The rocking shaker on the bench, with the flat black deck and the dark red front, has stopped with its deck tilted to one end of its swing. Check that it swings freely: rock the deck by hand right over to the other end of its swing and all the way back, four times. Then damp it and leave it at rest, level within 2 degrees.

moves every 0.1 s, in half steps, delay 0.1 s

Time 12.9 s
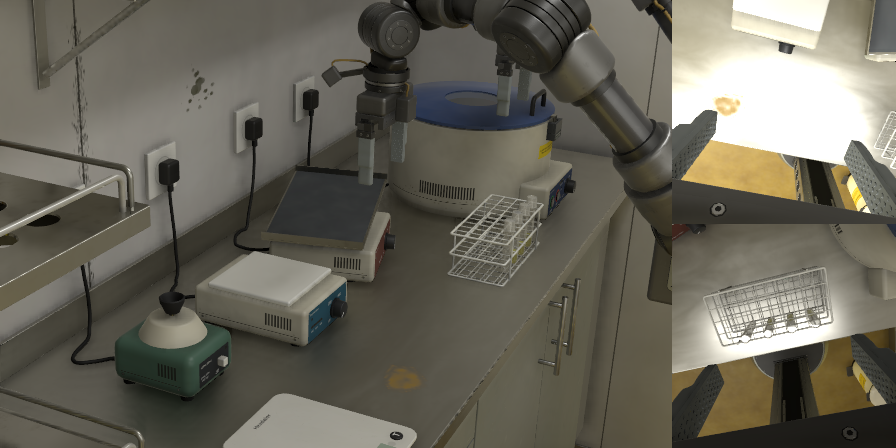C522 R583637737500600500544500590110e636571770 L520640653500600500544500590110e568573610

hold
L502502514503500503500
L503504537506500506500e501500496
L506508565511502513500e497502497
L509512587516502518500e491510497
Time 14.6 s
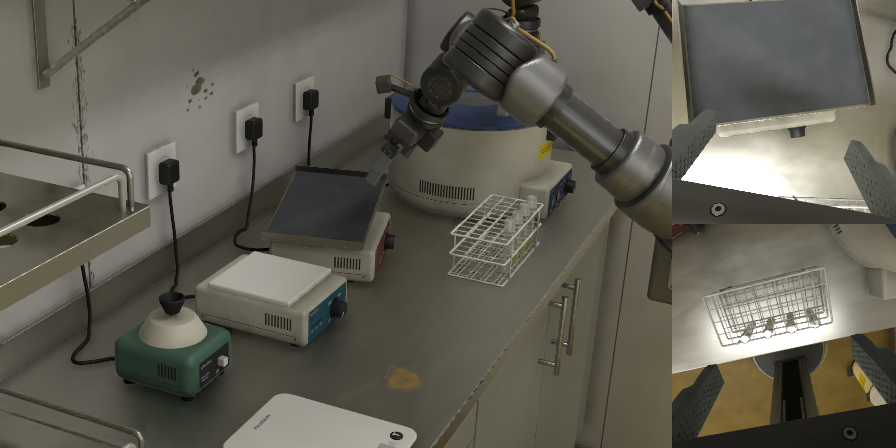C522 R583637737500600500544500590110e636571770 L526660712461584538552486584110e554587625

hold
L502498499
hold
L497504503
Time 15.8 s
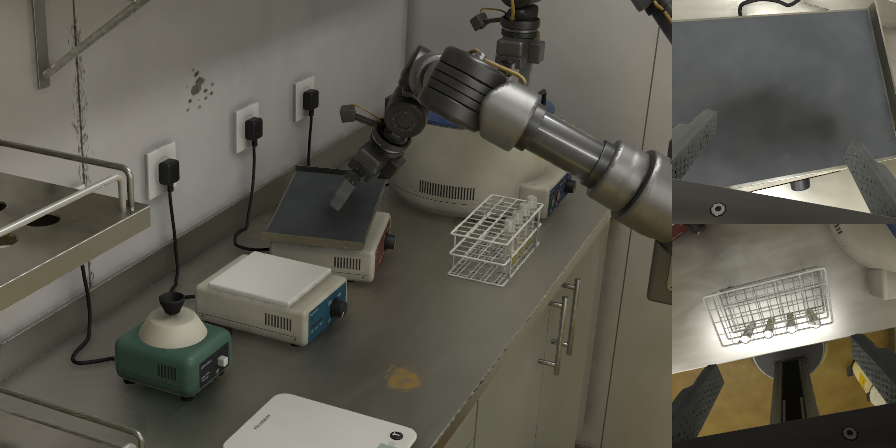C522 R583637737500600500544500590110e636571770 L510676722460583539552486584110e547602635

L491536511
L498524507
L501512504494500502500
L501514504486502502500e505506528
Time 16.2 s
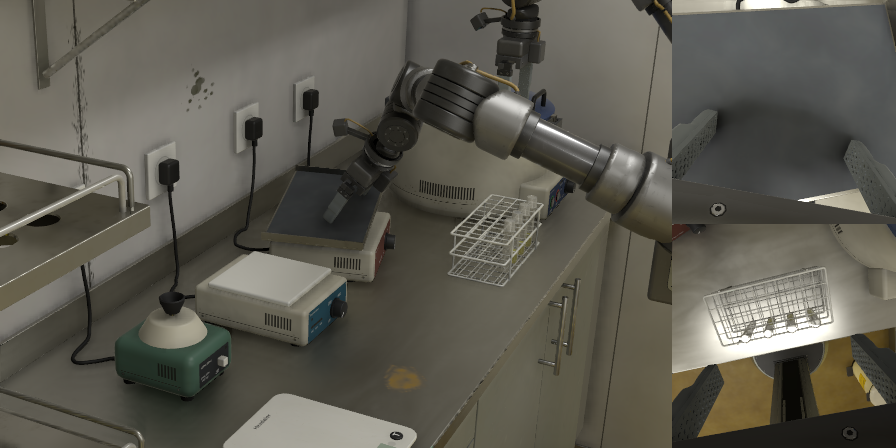C522 R583637737500600500544500590110e636571770 L508682724460583538552486585110e545607639

L501516504476502504500e511506549
L501516504468500506500
L501516504464500507500
L501516504466500507500
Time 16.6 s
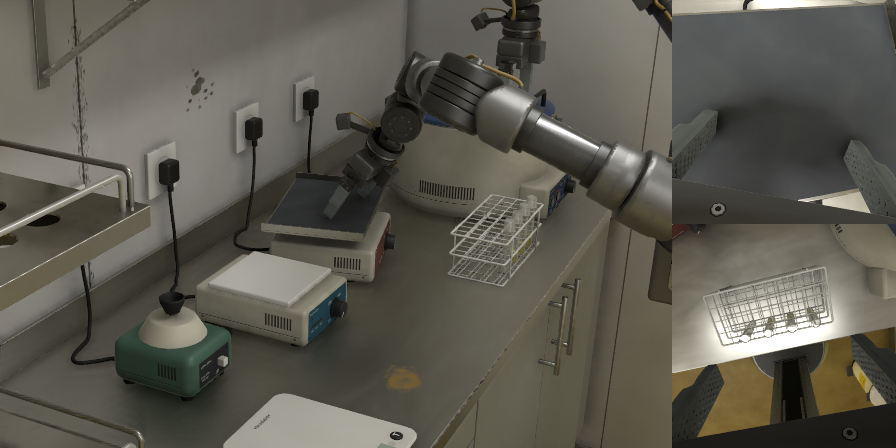C522 R583637737500600500544500590110e636571771 L508682725457586526552501585110e547607647

L501516502472500505500
L500516500478502503500
hold
hold
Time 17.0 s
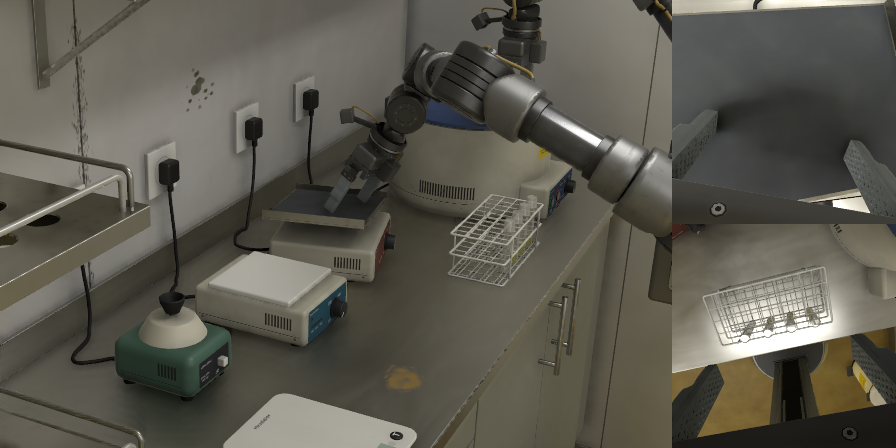C522 R583637737500600500544500590110e636571770 L509682725454588512552515584109e553606659

hold
L499514498499500498500
L501512497508500498500
L499512496519500494500
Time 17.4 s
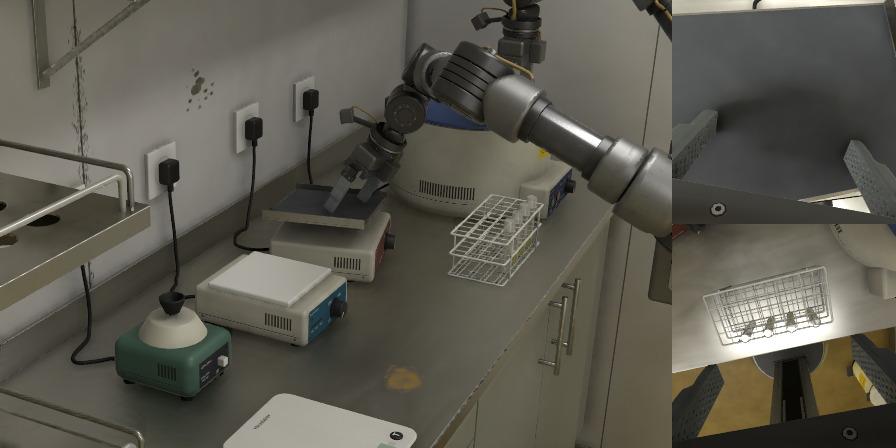C522 R583637737500600500544500590110e636571770 L509682725454588513552514584110e553606659

L501512496530500490500
L499512496537500490500
L499512496539500490500
L499512496530500490500e472522427
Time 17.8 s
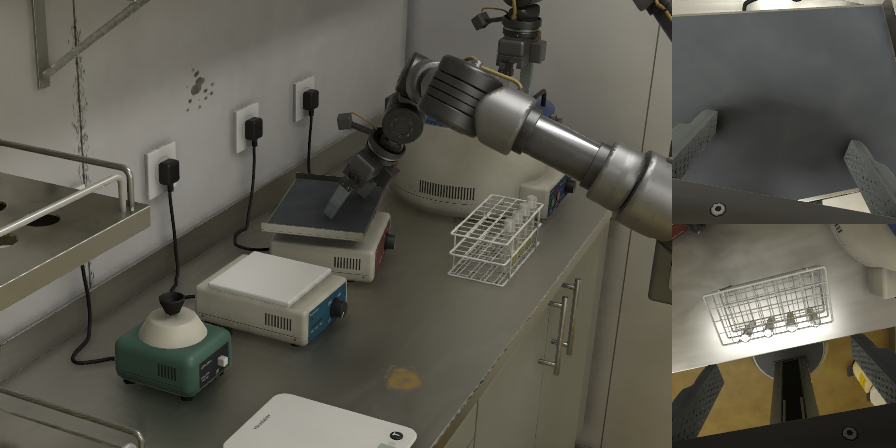C522 R583637737500600500544500590110e636571771 L509682725457585531552495585110e547608647

L499512498520500491500e482518451
L500512500504500494500e494508487
L501514502491500499500
L501514504477500501500
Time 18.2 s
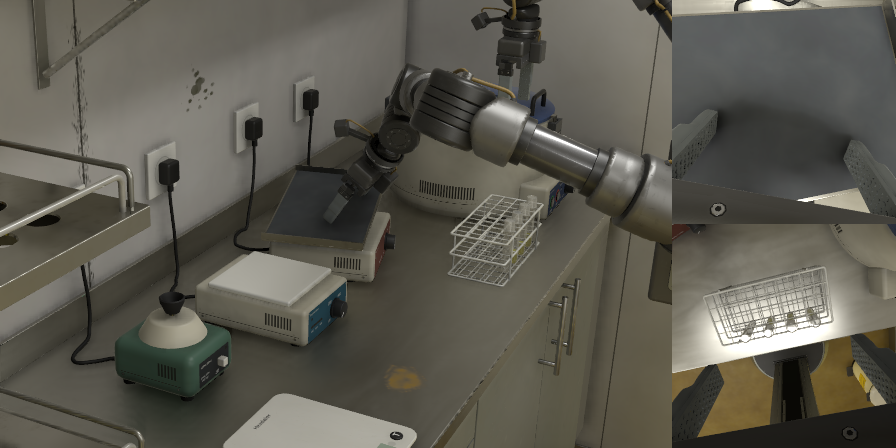C522 R583637737500600500544500590110e636571771 L508682724459582539552486584110e544610637

L501514504468500504500
L501514504462500506500
L501514504460500506500
L501514502466500505500
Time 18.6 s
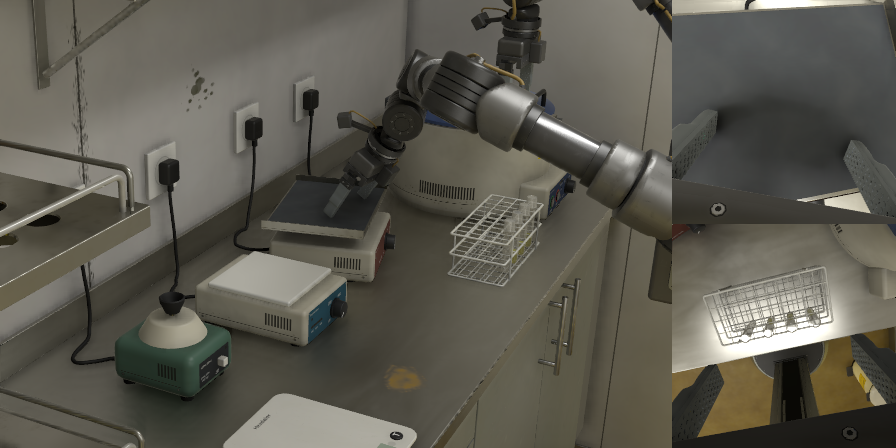C522 R583637737500600500544500590110e636571771 L509682725456587522552504585110e548607649

L500514500476500504500
L499514498492500501500
L499512498506500498500
L499512496520500496500e476506451
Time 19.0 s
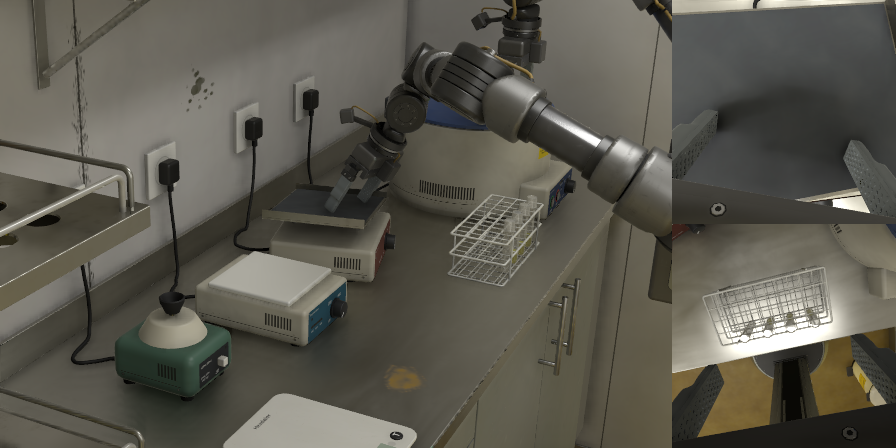C522 R583637737500600500544500590110e636571771 L509682725455588513552514584110e553606659

L498512494529500493500e466510427
L498512494537500490500e459520410
L498512494538500488500e461528410
L499512496530500490500
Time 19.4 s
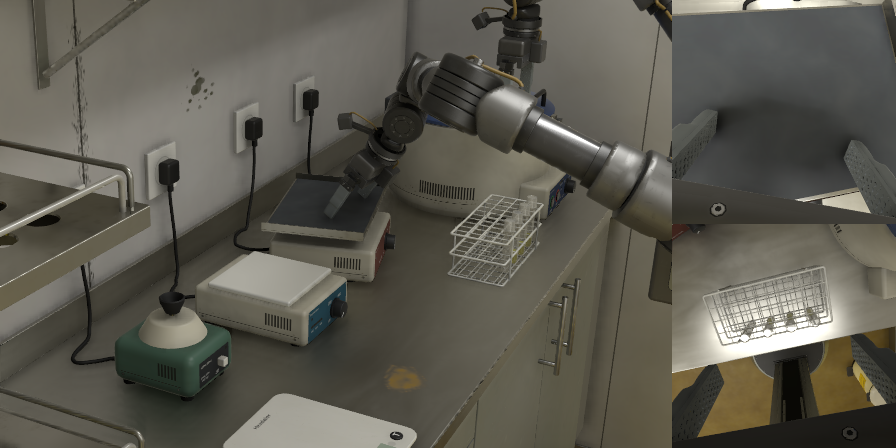C522 R583637737500600500544500590110e636571771 L509682725457585531552495585110e547607647

L499512498520500491500
L498512501505500496500
L499514503493500498500
L499514504479500500500
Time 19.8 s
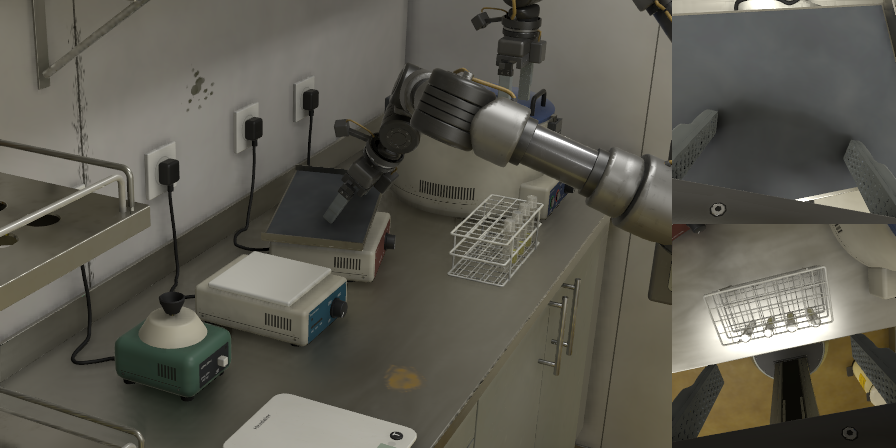C522 R583637737500600500544500590110e636571770 L509682724459582539552486584110e544610637

L499514504468500504500
L499514504460500506500
L499514504460500506500
L499514503466500507500
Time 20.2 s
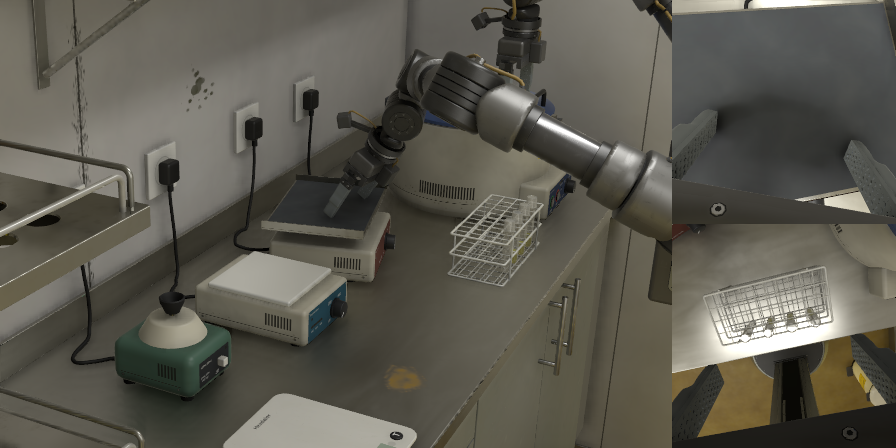C522 R583637737500600500544500590110e636571770 L509682725457587522552504585110e548607649

L500514500477500505500
L499514498492500502500
L499512496506500498500
L497512497520500496500e477504455
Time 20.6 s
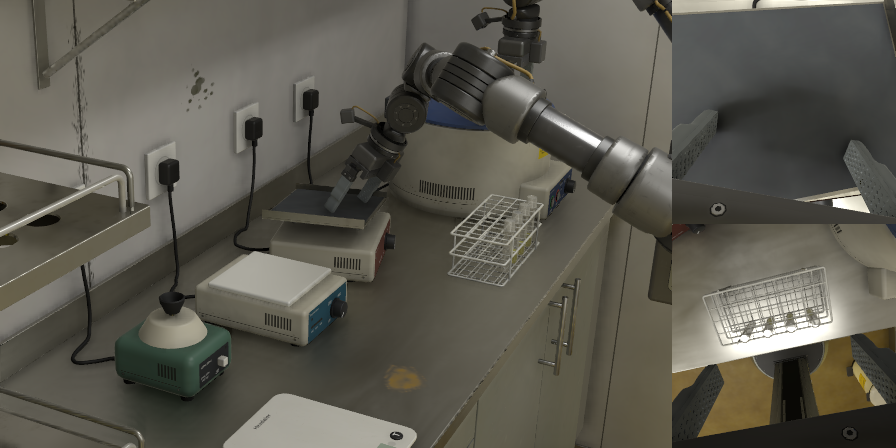C522 R583637737500600500544500590110e636571770 L509682725454588514552514584110e553606659

L496512495529500493500
L496512495537500490500
L496512495538500488500
L497512497530500490500
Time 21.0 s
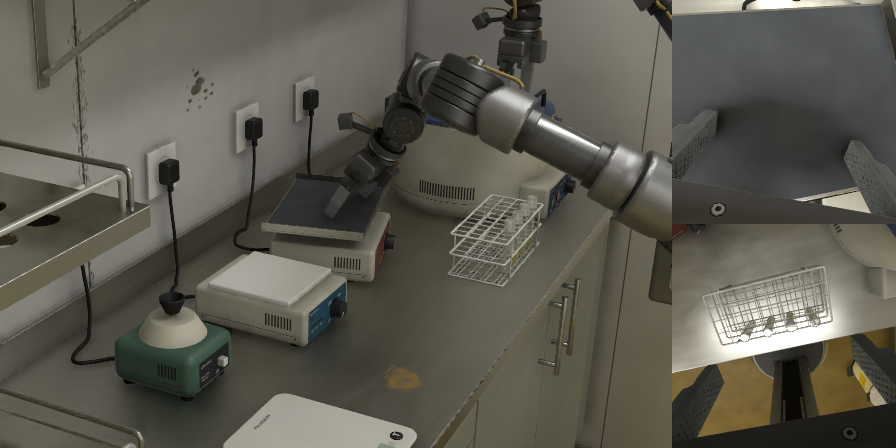C522 R584637737500600500544500590110e636571770 L509682725457585531552495585110e547607647

L497512499520500491500
L498512501505500496500
L499514503491500499500
L499514504479500500500
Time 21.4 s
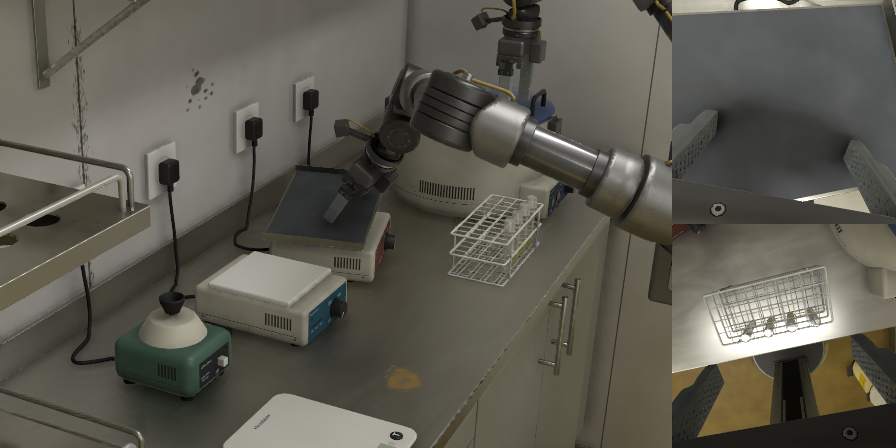C522 R583637737500600500544500590110e636571770 L509682724459582539552486584110e544611637

L499514504468500504500
L499514504460500506500
L499514504459500509500e543484595
L499514503466500507500e538490580
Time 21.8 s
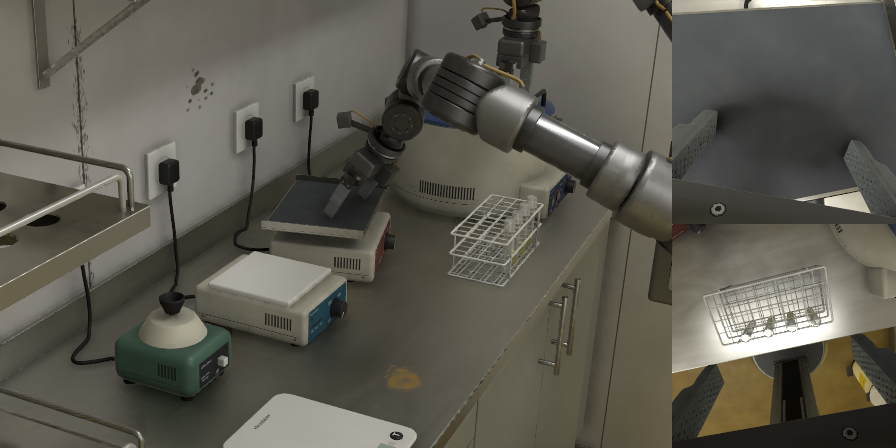C522 R583637737500600500544500590110e636571770 L509682725457587522552504585110e548608649

L498514501477500505500
L497512499492500501500
L497512497506500498500
L498512494520500496500
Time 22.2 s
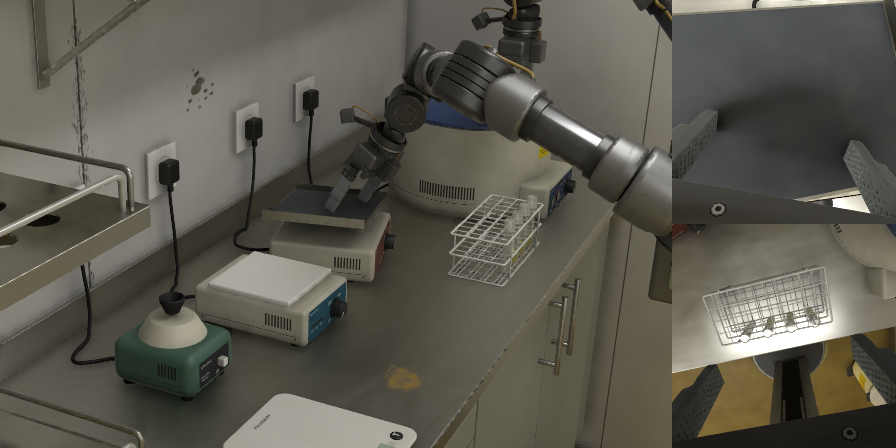C522 R583637737500600500544500590110e636571771 L509682725455588513552514584110e553606660

L498512494532500494500
L498512494539500490500
L496512495538500488500
L497512497530500490500
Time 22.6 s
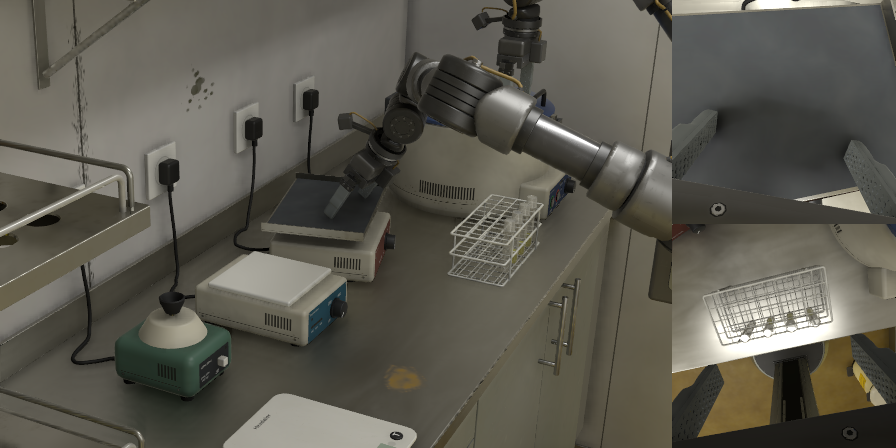C522 R583637737500600500544500590110e636571771 L509682725457585532553495585110e547608646

L497512499520500491500
L498512501501500496500
L499512503484500501500e514488537
L499512504474498504500e524480562
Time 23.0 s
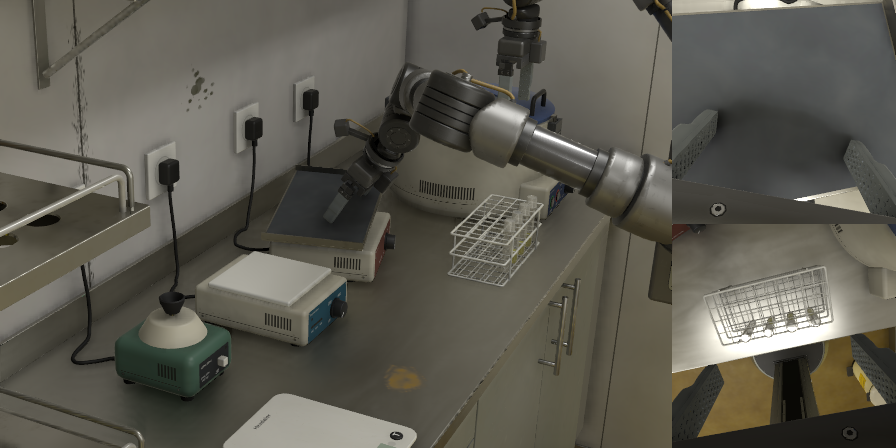C522 R583637737500600500544500590110e636571771 L509682724459583538553487584110e543611638

L499514504472498505500e526486567
L499512503480500502500e517494547
Le507500523
hold
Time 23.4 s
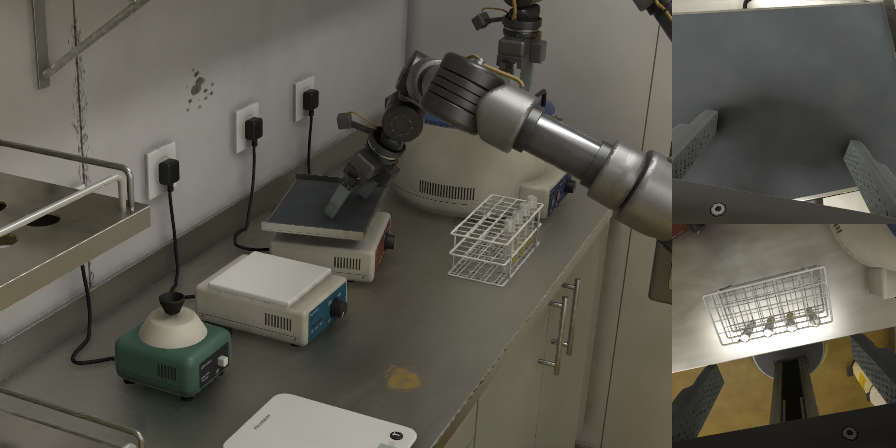C522 R583637737500600500544500590110e636571770 L509682725457586527552500585110e548607648

hold
hold
L498502501
L499488498500500500500
L508462493
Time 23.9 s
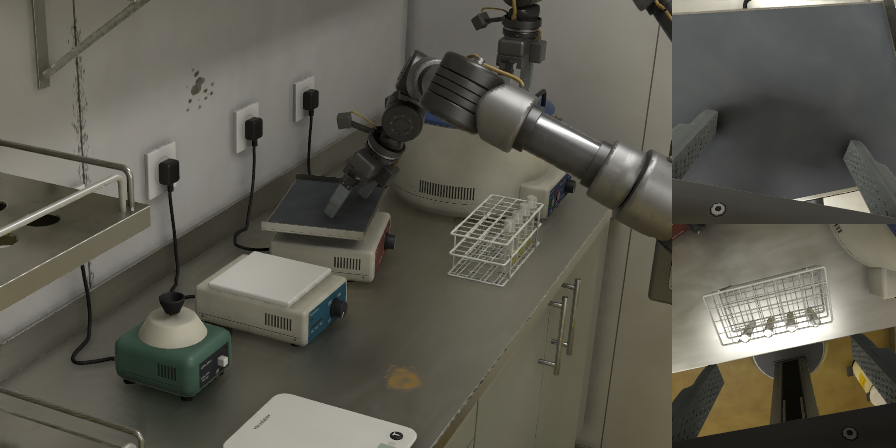C522 R583637737500600500544500590110e636571771 L509682725457587526553500585110e548607648

L521436487
L537422478
L548420472e524440469
L552424466
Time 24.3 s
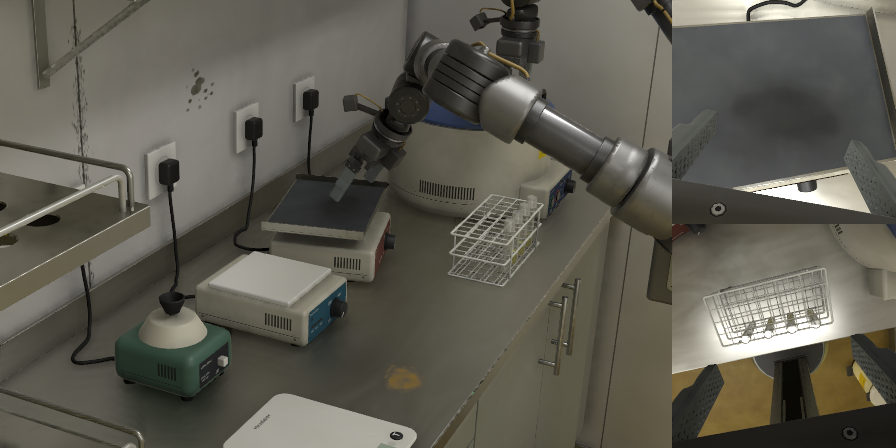C522 R583637737500600500544500590110e636571770 L512671723457586527553500585110e550601645

L554432466
L547444470
R500500500 L539458477
L523478486
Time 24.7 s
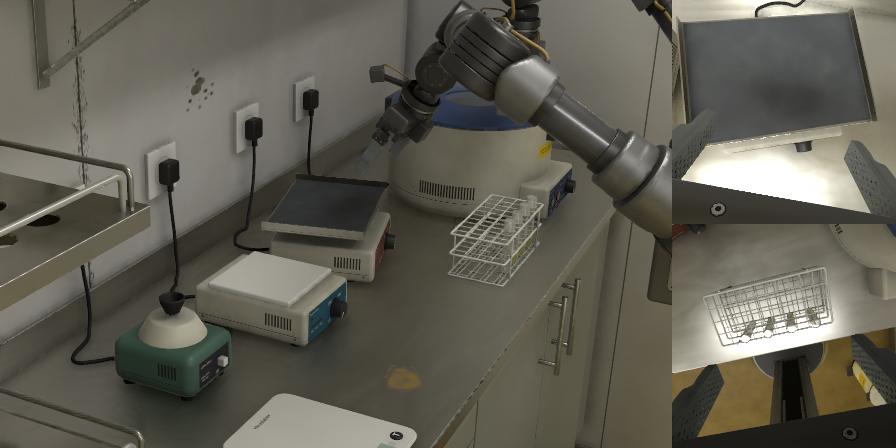C522 R583637737500600500544500590110e636571770 L523657716457586527553500585110e554590637

hold
hold
hold
hold
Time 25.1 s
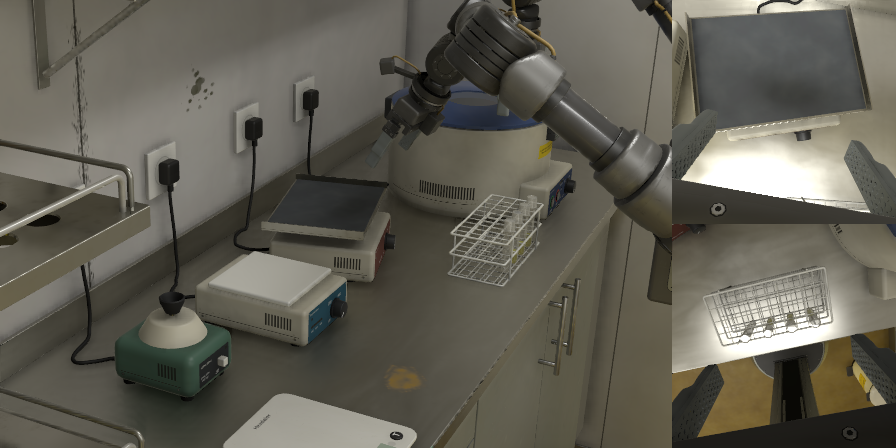C522 R583637737500600500544500590110e636571770 L526654714457586527553500585110e555588636

hold
hold
hold
hold
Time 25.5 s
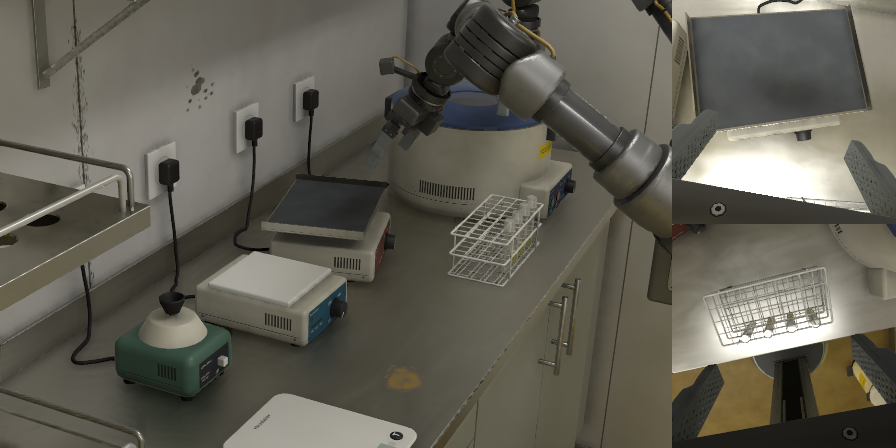C522 R583637737500600500544500590110e636571770 L526654714457586526553500585110e555588636

hold
hold
hold
hold
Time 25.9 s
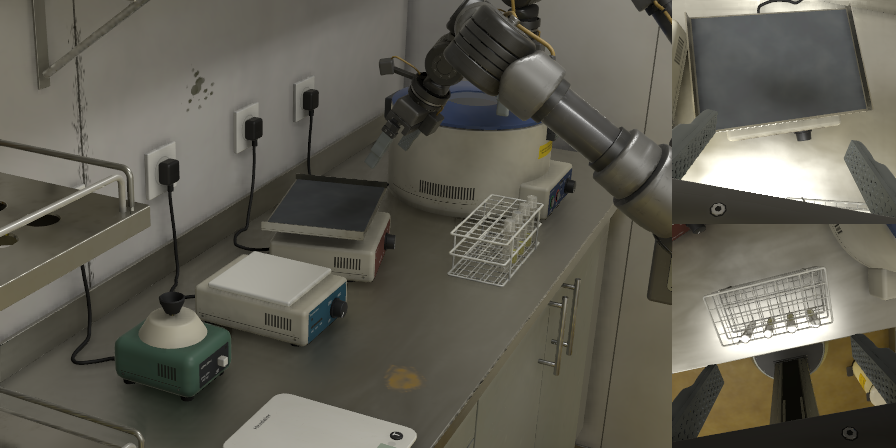C522 R583637737500600500544500590110e636571770 L526654714457586526553500585110e555588636

hold
hold
hold
hold
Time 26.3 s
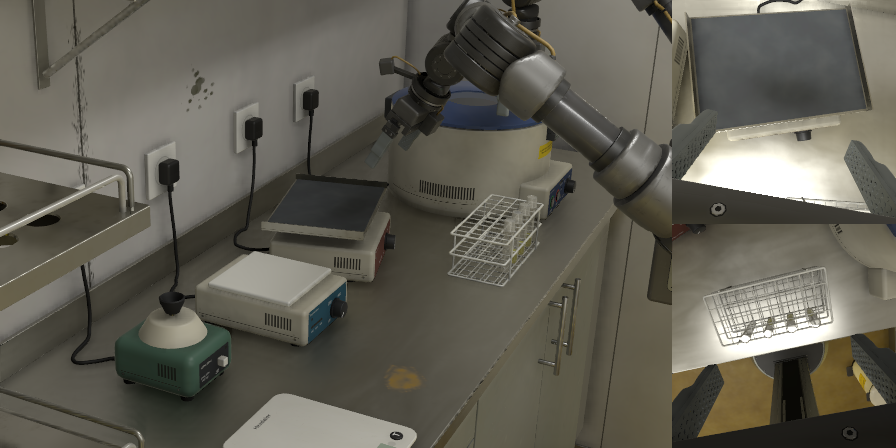C522 R583637737500600500544500590110e636571770 L526654714457586526553500585110e555588636

done
